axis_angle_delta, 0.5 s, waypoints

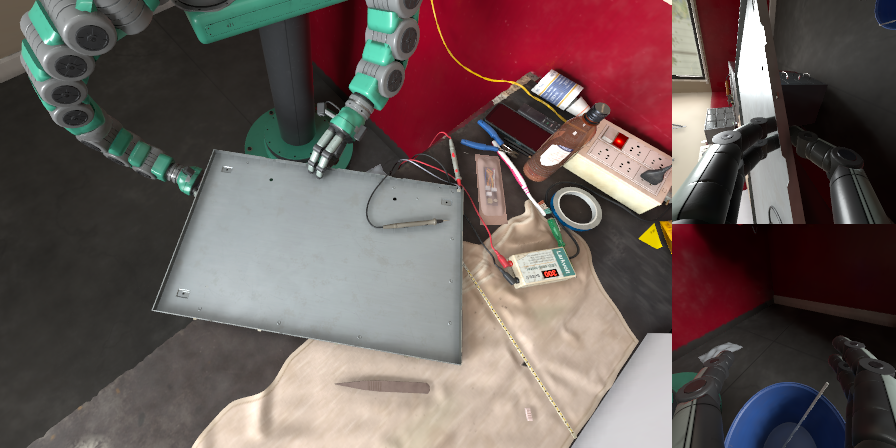R 379 -397 459, 66 67 -34, 71 -70 0, 109, tips 0 -65 148, 12 62 150, -12 59 151. L 609 -173 770, 38 -80 -46, -19 42 -89, 1, tips 0 11 144, 12 -8 146, -12 -7 146. Camera 978 -338 1395, -34 20 -92, 46 89 2

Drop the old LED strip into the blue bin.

right position: 0.0 0.0 0.0; gripper: 12.6; thumb: 0.0 -1.0 -0.3; index: 0.0 1.2 -0.3; middle: 0.0 1.5 -0.4
left position: 0.0 0.0 0.1; rotation: 0.86 0.50 0.05 0.2; gripper: 0.0; thumb: 0.0 -1.4 -0.8; index: 0.0 0.3 -0.1; middle: 0.0 0.5 -0.2
